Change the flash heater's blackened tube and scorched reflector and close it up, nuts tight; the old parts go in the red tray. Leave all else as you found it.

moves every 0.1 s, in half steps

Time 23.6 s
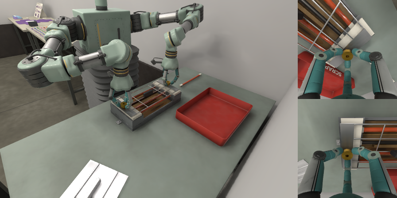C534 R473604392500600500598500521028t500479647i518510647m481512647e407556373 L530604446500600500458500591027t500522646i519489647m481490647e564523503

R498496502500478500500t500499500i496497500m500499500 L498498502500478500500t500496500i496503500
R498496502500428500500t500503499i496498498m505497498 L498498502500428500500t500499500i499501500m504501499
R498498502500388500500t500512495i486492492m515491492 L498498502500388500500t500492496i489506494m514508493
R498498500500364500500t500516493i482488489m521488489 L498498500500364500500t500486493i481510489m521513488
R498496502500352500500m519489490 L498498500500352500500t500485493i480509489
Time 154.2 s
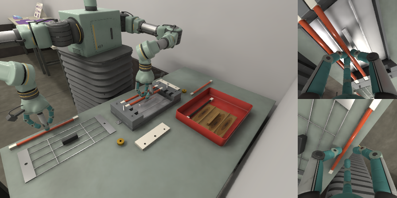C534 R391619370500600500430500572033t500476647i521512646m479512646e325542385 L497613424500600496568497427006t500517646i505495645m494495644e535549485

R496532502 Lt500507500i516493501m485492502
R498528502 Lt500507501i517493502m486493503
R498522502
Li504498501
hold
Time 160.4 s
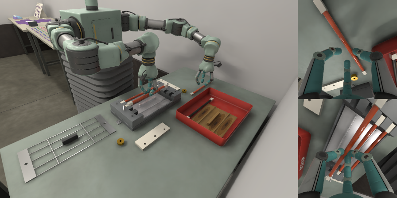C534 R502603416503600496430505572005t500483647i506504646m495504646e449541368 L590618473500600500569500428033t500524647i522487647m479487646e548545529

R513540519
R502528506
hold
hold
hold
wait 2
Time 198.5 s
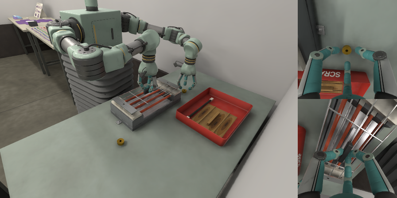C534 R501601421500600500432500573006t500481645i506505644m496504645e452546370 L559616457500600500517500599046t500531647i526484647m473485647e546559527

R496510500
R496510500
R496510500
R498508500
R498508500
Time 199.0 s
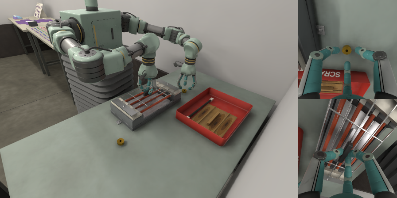C534 R500604421500600500432500573006t500481645i506505644m496504645e452549370 L559616457500600500517500599046t500531647i526484647m473485647e546559527

hold
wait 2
R496498502t500522488i476485480m525484477
Rt500508497i491495495m510494494
Rt500499500i501500500m499500500
Rt500498500i502501500m498501500
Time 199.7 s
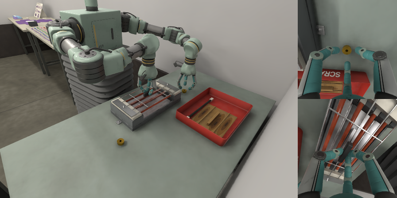C534 R500604421500600500432500573009t500479646i507505645m495505646e452549370 L559616458500600500517500599046t500531647i526484647m473485647e546559527

R498500500t500498499i502501499m498501499
Rt500497499i503502499m497502499
Rt500491500i512506501m485508500
Ri513507502m482508501
Rt500496501m487506501
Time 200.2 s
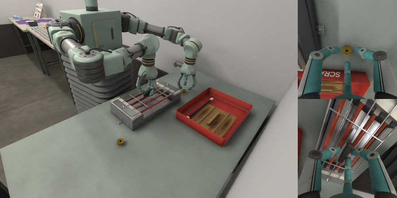C534 R500605421500600500432500573031t500470646i517510645m483511645e452549370 L559617457500600500517500599046t500531647i526484647m473485647e546559527

Rt500502501i505503502m494502501
Rt500504501i503501501
hold
R498494500t500502500
R498480500
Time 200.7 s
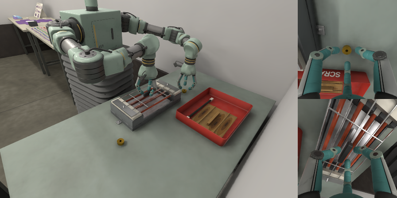C534 R500605421500600500432500573038t500473647i523513647m477514646e452549370 L559616457500600500517500599046t500531647i526484647m473485647e546559527

R498462500t500496500i504502500m496502500
R494448494500498500500
R489442483500492500500
R479452458500482500500
R471464432500472500500
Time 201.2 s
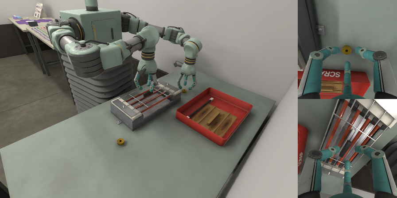C534 R499596418500600500429500570046t500469647i527515647m474515646e450543369 L559616458500600500517500599046t500531647i526484647m473485647e546559527

R461482409500462500500
R454494395500456500500
R449508390500452500500
R449514388500452500500
R451522389500452500500
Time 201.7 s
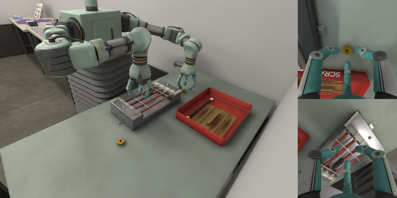C534 R492595400500600500413500549046t500469647i527515647m473516646e432538359 L559616457500600500517500599046t500531647i526484647m473485647e546559527

R451526389500452500500
R453530389500450500500
R451534387498450500500
R451540387498450500500
R451546389498452498500
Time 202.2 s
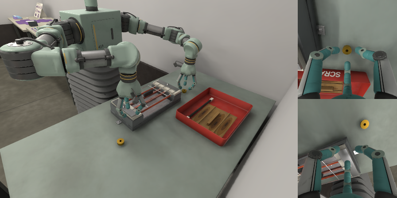C534 R481602374500600500401500513046t500469647i527515647m473516646e414539353 L559616457500600500517500599046t500531647i526484647m473485647e546559527

R454554397500454500500
R459558407500460500500
R469558430500470500500
R479550456498480500500
R490532479
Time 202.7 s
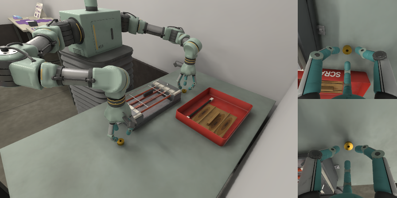C534 R474614356500600500401500486046t500469647i527515647m473516646e404543352 L559616457500600500517500599046t500531647i526484647m473485647e546559527

R496514494
hold
hold
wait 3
R500496504
hold
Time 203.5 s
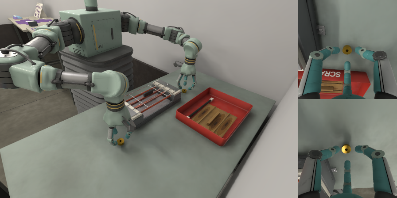C534 R473616355500600499401499485046t500469647i527515647m473516646e404544352 L559616457500600500517500599046t500531647i526485647m473485647e546559527

hold
R502508506 L498508500
R502520506502498498500 L498520500500500498500
R502530506 L498530500
R500532504 L498532502
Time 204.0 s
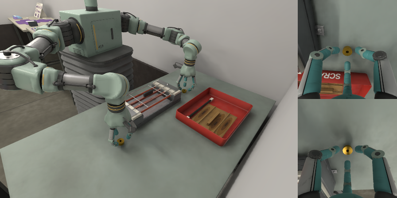C534 R474619355500600500401500484046t500469647i527515647m473516646e405546352 L559619457500600500517500599046t500531647i526484647m473485647e546561527

R498528502 L498526502
R498522502 L498520502
R498512502 L498512502
hold
hold
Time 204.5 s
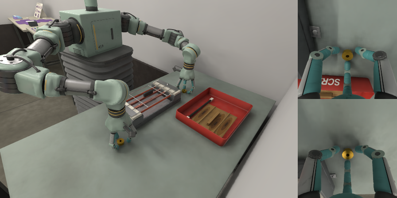C534 R474623355500600500401501484046t500469647i527515647m473516646e405548352 L559624457501600500517500599046t500531647i526484647m473485647e546563527

Rt500505500i496498500m503498500 Lt500495500i496502500m504502500
R498498502t500506500m504498500 Lt500494500i495503500
Rt500506500i496498500m504498500 Lt500494500m504502500
Rt500506500i496498500m504498500 Lt500494500i495503500m504502500
Rt500506500i496498500m504498500 Lt500494500i495503500m504502500
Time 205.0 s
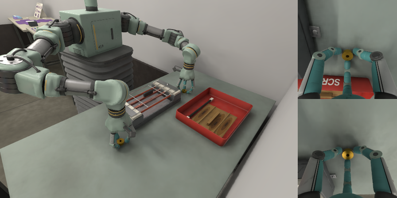C534 R474623355501600500401501484035t500476647i522513647m478513646e405548352 L559624457501600500517500599034t500524647i521487647m478487647e546563527

Rt500506500i496497500m504498500 Lt500494500i495503500m504502500
Rt500506500i496497500m504497500 Lt500494500i495503500m504503500
Rt500501500i499500500m504497500 Lt500499500i499501500m504503500
Rt500502499i499499499m500499500 Lt500495498i494504497m506503498
Rt500510495i489493494m510494495 Lt500487493i483510490m516509491
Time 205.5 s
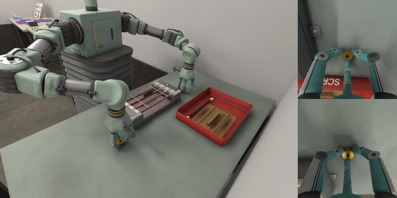C534 R474623355500600500401501484027t500481647i520512647m481511647e405548352 L559624457501600500517500599026t500520647i518489647m481489647e546563527

Rt500517492i481488489m517490490 Lt500483492i480512488m519511489
Rt500517492i480488489m519489489 Lt500484492
Ri481488490m517489490
hold
hold
R500478504500496500500 L498480502
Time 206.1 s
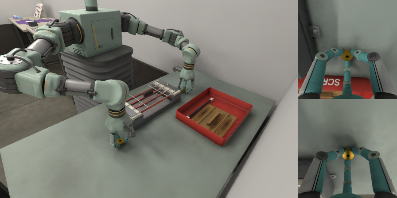C534 R474623355500600500401501484024t500483646i518511646m483511646e405548352 L559624457501600500517500599023t500518646i517490646m483490646e546563527

R499460510500490500500 L494462500500502500500
R500442522500466500500 L477436494500504500500
R499434536498442500500 L457420487500508500500
R500436548498418500500t500517491i479486488m519488489 L432410479500512500500t500483491i479514487m520512488
R498438554500406500500t500519490i477485486m522487487 L416408472500514502500t500481490i477515485m522513486
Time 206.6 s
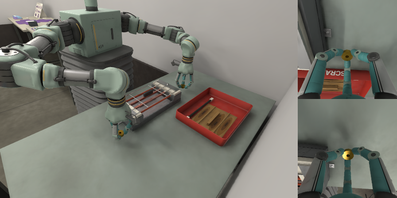C534 R474614360500600500409500458024t500483646i518511646m483511646e405542352 L553612455501600500520500598023t500518646i517490646m483490646e547557526

R498446558500400500500t500521489i475484484m524485485 L403412467500516502500t500479489i474517483m525515484
R498450558500398502500t500521488 L399422466500518502500
R500456558500398500500 L405442467500518500500m524515484
R500458558500398500500 L420464474500514500500i475516483
R500462558500400500500 L442492482500510502500
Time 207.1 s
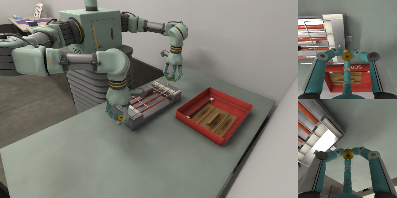C534 R474604371500600500460500408023t500483646i518511646m483511645e407535352 L534598448500600500532500595022t500518646i517490646m483490646e547549517

R500462558500398500500 L463510491
R498466558500400502500 L482516497
R499470560500398502500
R499474560500398500500
R498480558500400500500
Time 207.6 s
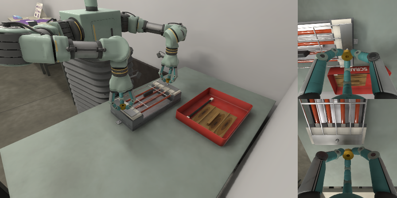C534 R474598383500600500531500405023t500483646i518511646m483511645e411528354 L529600446499600500534500594022t500518646i517490646m483490646e546551514

R498486554500406500500
R498496548500416502500
R499508538502436500500
R500520526502456500500
R499518514
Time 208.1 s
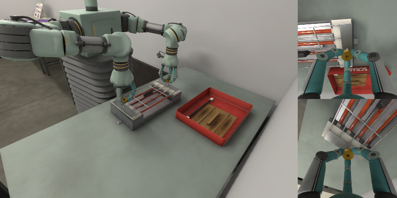C534 R474598392500600500577500436023t500483646i518511646m483511645e416526355 L529600446499600500534500594022t500518646i517490646m483490646e546551514

R499510508500490500500
hold
hold
hold
hold
R496498500 L500498502500500498500
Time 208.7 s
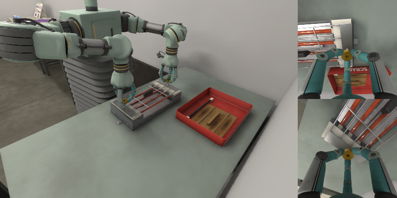C534 R474600393500600500580500439023t500483646i518511646m483511645e416527355 L529600446499600500534500594022t500518646i517490646m483490646e546551514

R494498498 L500498504
R492500499 Li475517483
R492500499
R494504500 L498502502
R496506500 L498506502
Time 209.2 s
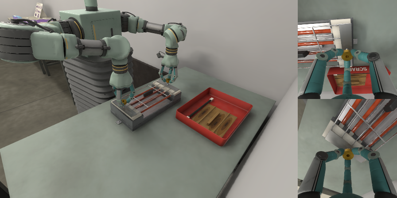C534 R473600392500600500579500439023t500483646i518511646m483511645e415527355 L530600447500600500534500594022t500518646i517490646m483490646e546551514

R498510502 L498510502
R500512502 L500512502
R500512502 L500512502
R500510502 L500512502
R498506502
